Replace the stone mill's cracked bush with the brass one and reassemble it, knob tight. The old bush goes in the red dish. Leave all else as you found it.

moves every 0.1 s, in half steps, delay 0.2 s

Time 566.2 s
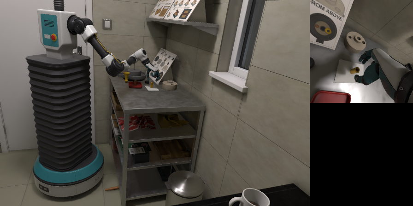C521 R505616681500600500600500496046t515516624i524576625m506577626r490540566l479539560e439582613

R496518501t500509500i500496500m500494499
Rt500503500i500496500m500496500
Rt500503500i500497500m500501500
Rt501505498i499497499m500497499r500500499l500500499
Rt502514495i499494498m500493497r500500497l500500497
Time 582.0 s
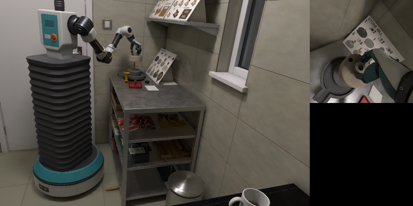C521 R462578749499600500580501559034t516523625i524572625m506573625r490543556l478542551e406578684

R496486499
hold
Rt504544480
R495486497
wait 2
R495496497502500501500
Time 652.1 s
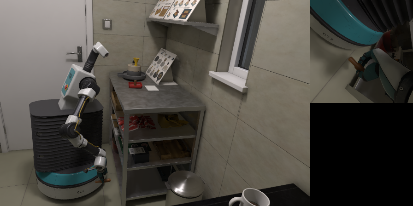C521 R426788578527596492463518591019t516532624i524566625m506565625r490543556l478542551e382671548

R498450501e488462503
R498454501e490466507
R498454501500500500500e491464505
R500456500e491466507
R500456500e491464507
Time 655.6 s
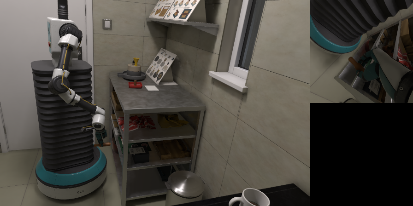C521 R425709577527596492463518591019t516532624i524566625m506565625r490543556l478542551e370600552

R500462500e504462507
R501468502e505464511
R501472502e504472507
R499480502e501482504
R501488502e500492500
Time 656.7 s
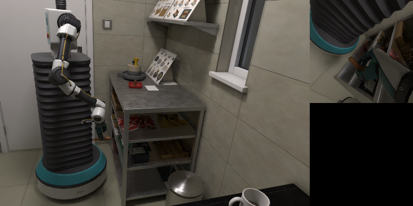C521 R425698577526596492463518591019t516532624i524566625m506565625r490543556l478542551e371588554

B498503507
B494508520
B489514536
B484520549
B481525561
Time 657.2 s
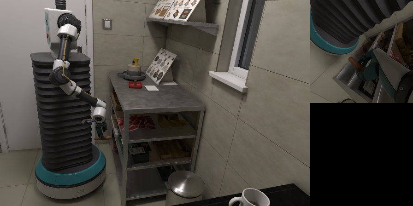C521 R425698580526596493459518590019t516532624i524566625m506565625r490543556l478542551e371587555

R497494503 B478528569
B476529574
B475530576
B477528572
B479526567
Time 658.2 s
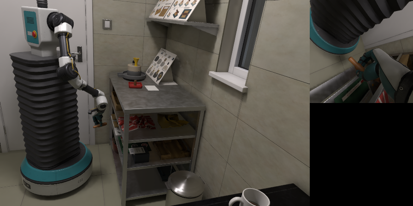C521 R410697625527596505425518563019t516532624i524566625m506565625r490543556l478542551e374587579

B501506512
B502511524
B502516536
B502521546
B502526556
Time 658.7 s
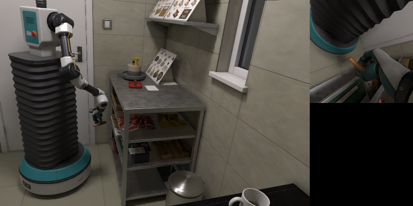C521 R408698633526596507421518559019t516532624i524566625m506565625r490543556l478542551e374587584

B502529564
B502533572
Rt502519493i499491498 B502535577
B501537580
B501537582
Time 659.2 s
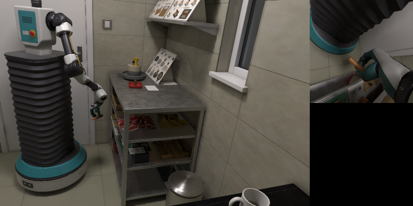C521 R396698662525596512410518540019t516532624i524566625m506565625r490543556l478542551e373587605

B502537582
B502537582
B502535578
B502534574
B502531567
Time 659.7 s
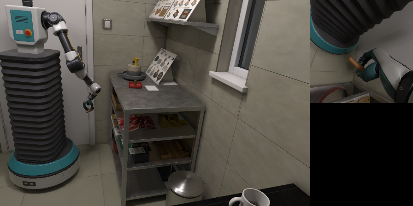C521 R371698695520596519402518512019t516532624i524567626m506565625r490543556l478542551e366587633

B501527559
B501523550
B501518540
B501513529
B501508518
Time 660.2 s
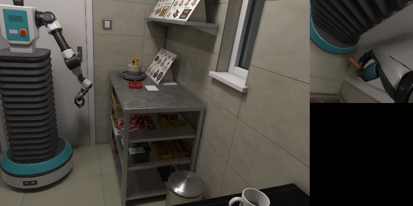C521 R346698713516596523402518491019t516532624i524567626m506565625r490543556l478542551e354587654

hold
hold
hold
hold
hold
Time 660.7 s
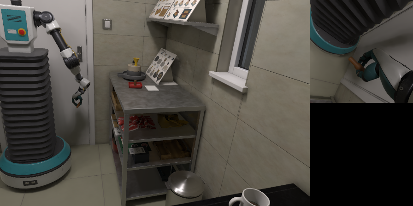C521 R341698716514596523403518486019t516532624i524567626m506565625r490543556l478542551e350587658

R505482496500496494500
R515468494501492487500
R524450491500490479500
R527436494499492475500
R529420500496498472500
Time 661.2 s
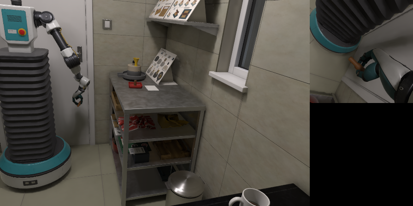C521 R344694715519595524404523483019t516532624i524567626m506565625r490543556l478542551e352586656

R531412506493506469500t502521492i499489497m499491496
R532412510493512467500t502524491i498487497m499489496
R534412511494516466500t502526489i498486496m500488495
R533418513497520468500
R534426515499522467500
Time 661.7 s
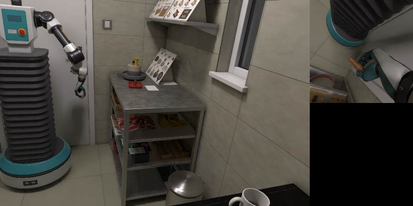C521 R353674716543588520413546484018t516532624i524566626m505565625r490543555l478542551e362575649

R535432515503522466500
R535434515505522467500
R536436517507522467500
R538438518507520467500
R538438518509518466500
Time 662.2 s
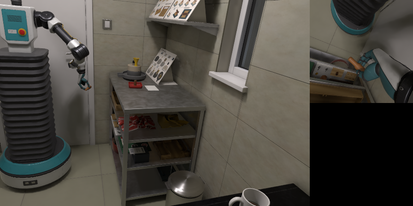C521 R363655719568572511427569501018t516532624i524566626m507565625r490543555l478542551e370567651

R538438518512518468500t503523491i498488496m499489496
R538440516513516467500t503524490i498487496m499488495
R542440515513514465500t503523491i499488496m499489495
R540438516515512465500t503524490i499487496m499488495
R540436516515510465500t503526490i498486496
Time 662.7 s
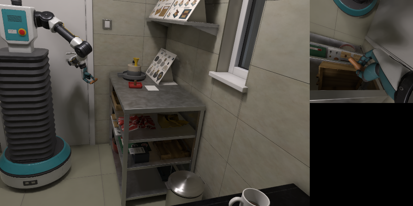C521 R374640723587550505450585518018t516532624i524566626m506565625r490543555l478542551e375562654

R539438514515508465500t503526489
R539438514515506465500
R539438512514506463500
R537436514512504463500
R535436513512504463500
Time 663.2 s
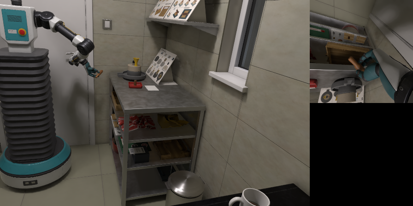C521 R385623727598522503479592534018t516533624i524567626m505565625r490543555l478542551e378558658

R535436513512502463500t502522491i499487496m500490496
R533438513514502463500t503524491i499486496m500489496
R531440514514500463500t502522491i499487496
R531440514514500463500t503524490i498486496m500488495
R532444516514500463500t503526490
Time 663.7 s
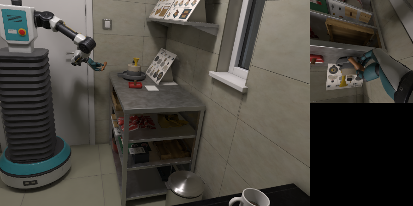C521 R394607730600491501508589545018t516532624i524566626m506565625r490543555l478542551e380555661

R530448518517500464500t502518493i498490497m499491496
R531450520517500466500t502520493i498489497m499490496
R534452524519500465500t503523491i498487496m499489495
R537456529522498467500t502521492i499488496m500490496
R543460533525498470500t502519493i499489497m500491497
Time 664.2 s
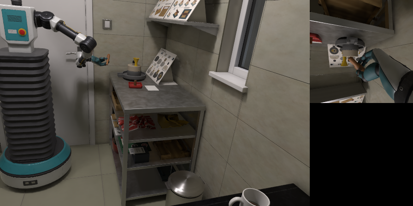C521 R403593734592462497533575558018t516532624i524567626m506565625r490543555l478542551e381554663

R546464539526496474500t502518493i499490497m500492497
R556470544529494477500t502518494
R566474548532494482500t502521492i498489497m499490496
R574480549534492488500t503524491i498488497m499489496
R581484550534492494500t503526489i498486496m499488495
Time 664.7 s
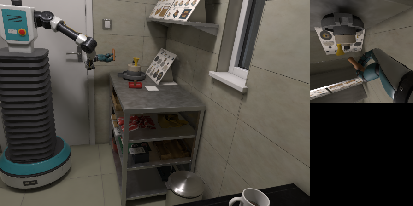C521 R415584743581443487546549574019t516532624i524566625m506565625r490543555l478542551e380556669

R586490546534492503500m500488495
R586494540536492508500
R585498534535492513500
R581500527534494517500
R574502520533494520500
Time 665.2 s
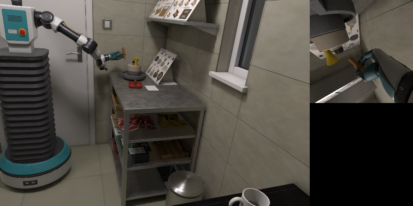C521 R436581754582449474542524587018t516533623i524566626m506565625r490543555l478542551e379559678

R566504514533496520500
R553504510528496517500
R537504506520496513500
R520500503510498507500
Rt502522492i498487496m499489496
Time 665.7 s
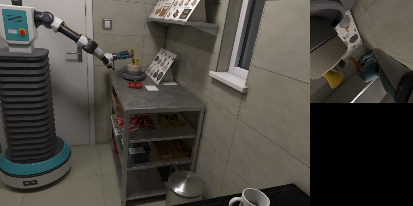C521 R454584759589470466537506593018t516533623i524566626m506565625r490543555l478542551e377560685

Rt502517494i499490497m499492497
R496496499
R496496499t502518494
hold
hold
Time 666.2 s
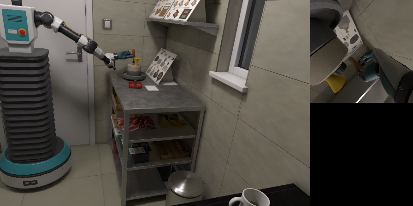C521 R456584759590473466536504593018t516532624i524566626m505565625r490543555l478542551e377560686

R494494500
R492494500
hold
hold
R496496499
R498502499499500502500
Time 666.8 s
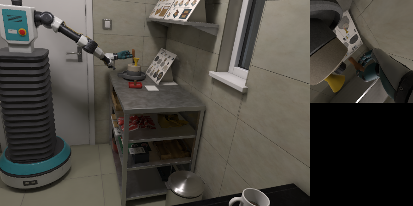C521 R455584759590473466536504593019t516532624i524566625m505565625r490543555l478542551e377560686

R498510499497500505500
R498514499498500507500
R498512499498500507500
R498506499
hold
hold
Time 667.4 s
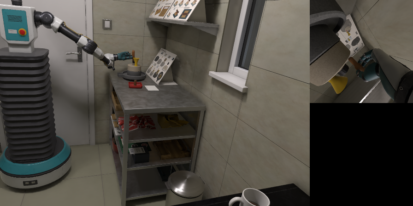C521 R455588759591476466536507593019t516532624i524566625m505565625r490543555l478542551e376561686

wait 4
R498492501
hold
hold
hold
R496502499498500501500
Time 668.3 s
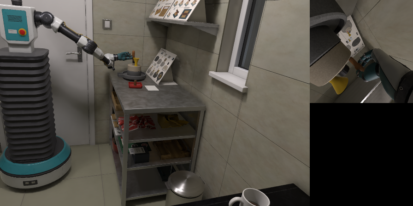C521 R455588759591476467536508593019t516532624i524566625m505565625r490543555l478542551e376561686

R496510499496500501500
R496514499
R498512499498500501500
R498510499
R498508499
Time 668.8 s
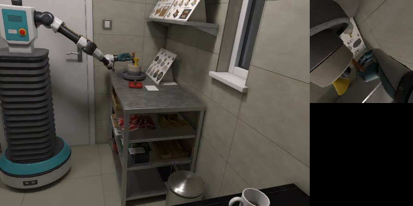C521 R455591759591476467536510593019t516532624i524566625m505565625r490543555l478542551e375563686

hold
R496498499
hold
hold
hold
R498504499
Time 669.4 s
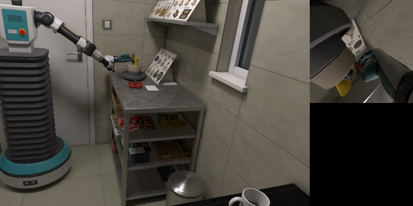C521 R455593759591476467536510593019t516532624i524566625m505565625r490543555l478542551e374565687

R498512499
R498520499
R496520501
R496516501
R496512499
hold
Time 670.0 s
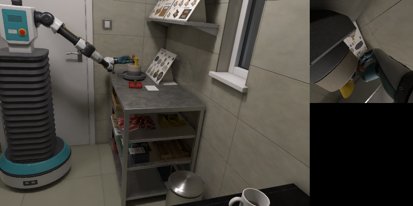C521 R455597759591476467536510593019t516532624i524566625m505565625r490543555l478542551e371569689

Rt503520493i498489497m500491497
Rt503523492i498488497m500490496
Rt504525490i498486496m500489495
Rt504526490m500488495
Rt502514496i499493498m500494498
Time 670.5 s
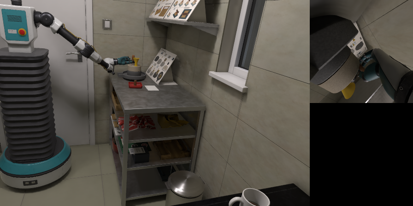C521 R455598759591476467536510593018t515532624i523566626m505565625r490543555l478542551e370570690

R496498499t500499500i500501500m500500501
R498496499t500498500i500502500m500502500
R498494499t500496500i500504500m500504500
R488490501t501493500i500506500m500506499r500499502l500499501
R473482508i500504500r501496503l501498505
R460476514t500496500i500501500m501502500r500499505l500499503
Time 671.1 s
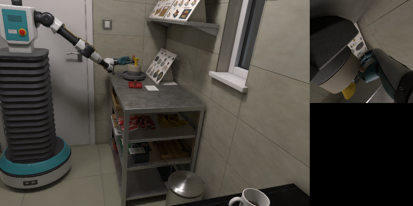C521 R455598759591477467536510593026t515528624i523570626m505568625r490543556l478542551e370570689

R454474515r500499504l501498503
R449470519r500501505l501498503
R443460520
R438452524r500501503
R431446526r500500502l500500501
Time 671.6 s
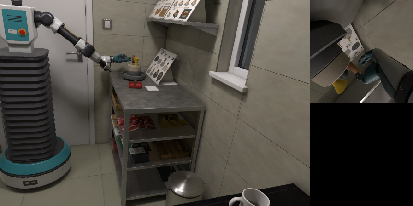C521 R445593763592477467536510593034t515523624i523572626m506571625r490541563l479538557e371568687

R436450523l500500501
R445456520r500499501
R464470512r500499501l500501501
R481484506
Rl500501501
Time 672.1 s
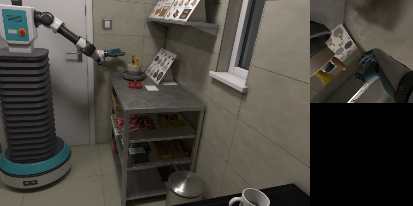C521 R431582768592477467536510593034t515523624i523572626m506571625r490541565l479538558e373566686

hold
hold
R498496501
hold
hold
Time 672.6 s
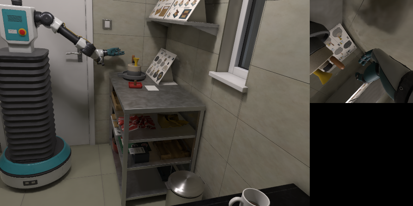C521 R429582768591476467536510593034t515523624i523572626m506571625r490540566l478539559e373566686

hold
hold
hold
hold
hold
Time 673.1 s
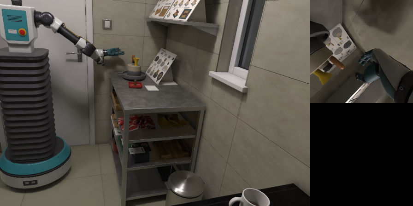C521 R429581768591476467536510593034t515523624i523572626m506571625r490540566l478539560e373566687

done
